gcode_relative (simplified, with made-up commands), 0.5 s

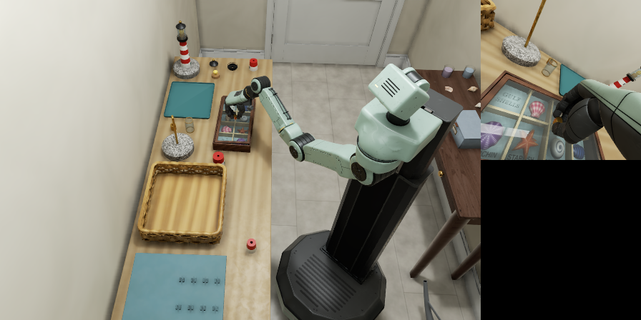R -2 -750 84, -6 -2 -100, 41 -91 -1, 7, tips 20 42 148, 31 69 149, 8 67 150, -13 52 67. Base. Camera 948 297 1522, -42 -45 -79, -73 69 0

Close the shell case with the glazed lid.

G91 G1 X0.0 Y-0.4 Z2.9 A0.0 B0.0 C-0.5 S0.0
M100 (thumb) -1.5 -0.6 -0.3
M100 (middle) -0.5 -0.7 -1.2
